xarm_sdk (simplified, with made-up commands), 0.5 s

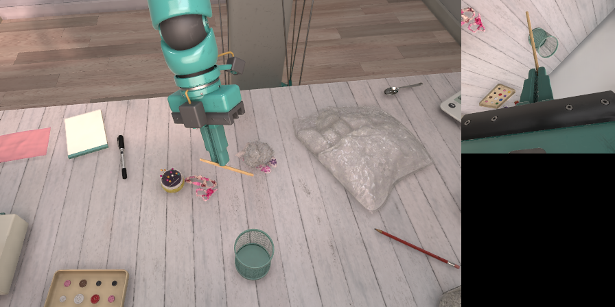R 831 -320 245, 46 11 -88, 51 77 37, 4. Camera 1141 -349 690, -57 9 -81, 18 98 -2
arm.set_servo_cartesian([831.2, -320.4, 244.7, 157.3, 17.3, 139.3])
arm.set_gripper_position(27)

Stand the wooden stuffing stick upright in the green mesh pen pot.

arm.set_servo_cartesian([892.7, -311.4, 259.8, 163.5, 38.7, 140.5])
arm.set_gripper_position(1)
